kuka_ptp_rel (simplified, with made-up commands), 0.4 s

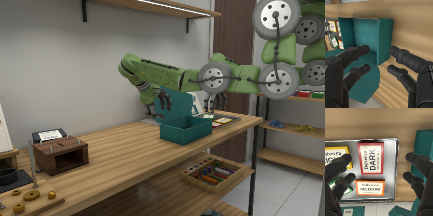R joints 2 -16 82 45 57 -144 -34, 504 -219 109, 0 1 -100, 3 100 1, 86, tips 19 -51 147, 18 51 147, -18 51 147, -18 -51 147. L joints 20 -7 86 23 101 -148 -37, 515 187 160, 0 -64 -77, 0 77 -64, 30, tips 18 23 147, 18 -23 147, -18 -23 147, -18 23 147. Torso joints 716. Base. Camera -157 889 377, 68 -71 -20, -72 -69 -1

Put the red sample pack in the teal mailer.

R: PTP_REL {A1 -0.03, A2 0.02, A3 -0.13, A4 0.04, A5 -0.09, A6 0.12, A7 -0.06}
R: GRIP(86.3)
L: PTP_REL {A1 -0.01, A2 0.11, A3 -0.10, A4 -0.03, A5 -0.03, A6 0.02, A7 -0.02}
L: GRIP(29.8)
SET_base({forward 6.1, left -21.5, turn_left 0.09})
